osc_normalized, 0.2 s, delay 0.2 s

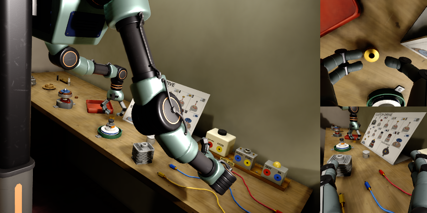R 407 -323 137, 49 87 -7, 87 -48 14, 126, tips 0 -75 146, 12 74 147, -12 74 147. L 523 228 26, 0 1 -100, 51 -86 0, 36, tips 0 27 130, 12 -26 130, -12 -26 131. Base. Camera -410 -789 599, 75 57 -33, 65 -75 17

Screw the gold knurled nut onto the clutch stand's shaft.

[0.000, 0.000, 0.000, 0.000, 0.000, 0.000, -1.00, 0.000, 0.000, 0.000, 0.000, 0.000, 0.000, 0.000, 0.000, 0.000, -0.008, -0.004, -0.017, 0.000, 0.000, 0.000, 0.44, 0.000, 0.000, 0.000, 0.000, 0.000, 0.000, 0.000, 0.000, 0.000, 0.000, 0.000, 0.000]
